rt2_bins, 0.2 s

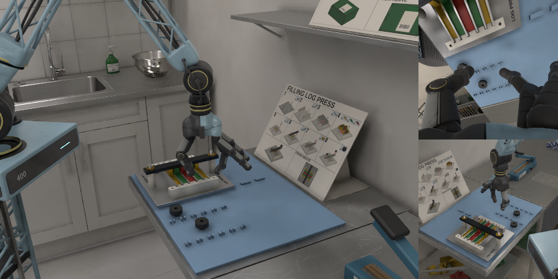R 582 224 935, 2 0 -100, 97 26 2, 55, tips 0 -43 176, 30 125 157, 0 35 178, -30 124 157. Camera 896 -881 1489, -24 90 -37, 97 24 -4

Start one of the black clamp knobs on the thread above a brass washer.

0 129 118 127 128 128 156 172 128 125 128 128 127 129 128 126 128 128 128 128
